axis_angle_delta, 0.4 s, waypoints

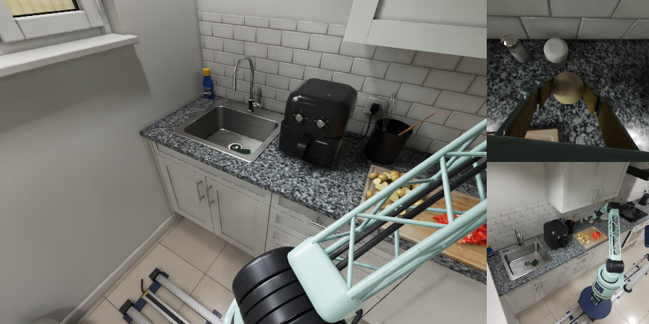R -551 -926 966, -9 -50 -86, -99 17 0, 71. Base. Camera 24 138 1605, 40 -65 -65, -85 -53 0

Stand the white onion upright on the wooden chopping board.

position: 5.4 4.5 4.3; rotation: 0.07 0.05 1.00 2.7; gripper: 6.2
base: 0.0 0.0 0.0
